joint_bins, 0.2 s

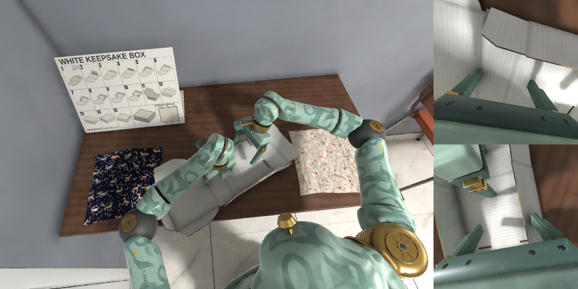R joints 104 45 -82 95 -106 96 -74, 573 -165 49, -6 37 -93, 100 7 -3, 101. L joints 100 4 -81 83 -141 119 42, 541 -39 15, 2 0 -100, 9 -100 0, 96. Torso joints 141. Base. Camera 270 90 764, 45 -21 -87, -46 -89 -2

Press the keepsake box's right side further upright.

127 129 128 130 128 127 129 232 128 128 128 128 128 128 128 222 128 128 128 128
